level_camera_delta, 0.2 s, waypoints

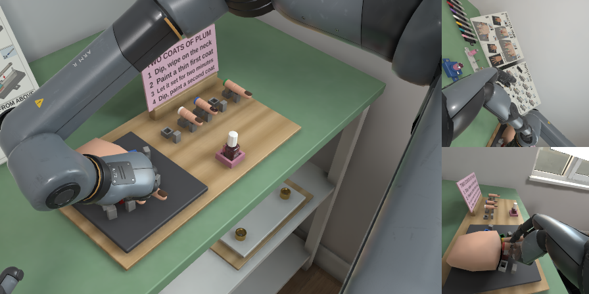R -101 626 553, -13 90 42, 93 -4 38, 2, tips 17 34 123, 25 60 125, 6 45 63, -14 43 56. L -212 435 250, 1 -15 99, 96 -28 -5, 96, tips 17 13 122, 29 -106 123, 6 -107 125, -18 -107 121. Base. Camera 702, 6 69 72, 100 -8 0

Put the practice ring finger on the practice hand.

R500503500500500500498t504514495i499485494m500500500r500500500 L500500500 B500500500
